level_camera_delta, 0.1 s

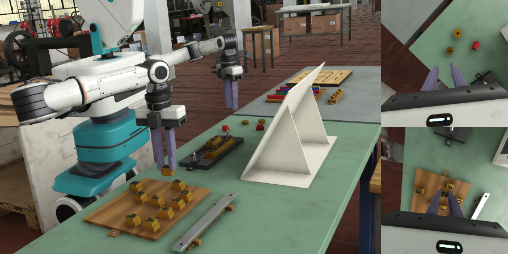R -109 420 1024, 0 100 -1, 91 0 -41, 24. L 125 423 1597, 0 100 1, 43 1 -90, 38. Camera 496, -3 30 95, 99 10 0

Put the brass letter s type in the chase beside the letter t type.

R522500556501502500491 L500500500500500500500
